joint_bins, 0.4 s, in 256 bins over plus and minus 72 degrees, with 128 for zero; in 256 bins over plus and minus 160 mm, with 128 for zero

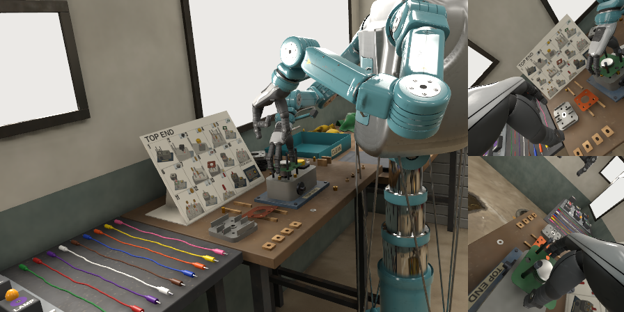R joints 41 24 -67 106 43 -62 10, 374 15 113, -6 3 -100, 50 86 -1, 86, tips 15 -4 124, 21 97 125, 4 98 125. L joints 19 59 -11 132 63 -79 14, 391 270 273, 0 0 -100, -87 50 0, 40, tips 15 -9 125, 15 -84 125, 6 -43 74. Torso joints 449. Base. Camera 324 1263 498, 16 -95 -26, -99 -14 -10

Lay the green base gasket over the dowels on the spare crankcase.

126 127 127 124 127 133 126 190 128 128 128 128 128 128 128 128 128 128 128 128 128 128 128 128 106 128 128 128 128 128 128 128 128 128 128 128 128 128
